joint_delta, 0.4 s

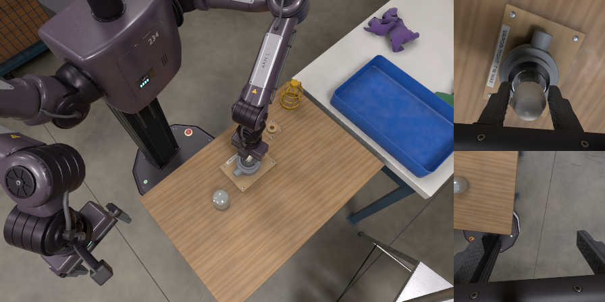R joints 3 146 7 105 -81 56 111, 383 -394 470, 0 0 -100, 0 -100 0, 110. L joints 102 16 -122 102 -59 5 -94, 428 51 102, 0 0 -100, 100 4 0, 44. Torso joints 780. Base. Camera 637 -293 1095, -26 29 -92, 80 60 -4

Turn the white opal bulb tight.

L482508521495480489624500 B500500500
